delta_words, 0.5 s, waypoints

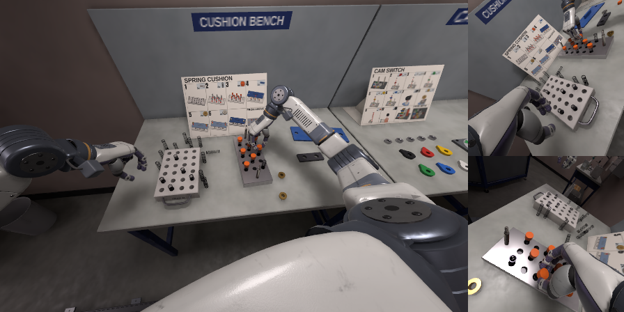R 114 498 487, 17 98 -13, -97 15 -17, 15, tips 15 31 124, 24 61 125, 6 61 125, -10 42 56, -22 41 51. L -300 394 273, 0 100 0, -37 0 -93, 25, tips 15 -27 124, 24 -67 125, 6 -67 126, -10 -40 66, -21 -39 59. Base. Camera 586, 0 76 65, 100 0 0

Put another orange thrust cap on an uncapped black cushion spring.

R right 2 down 9 near 1 tipaway 6 ccw 1 tipleft 8 close 15t500513497i499494498m500493497r500500500l501499501 L right 0 open 1t500500500i500500500m500500500r500500500l500500499 B500500500
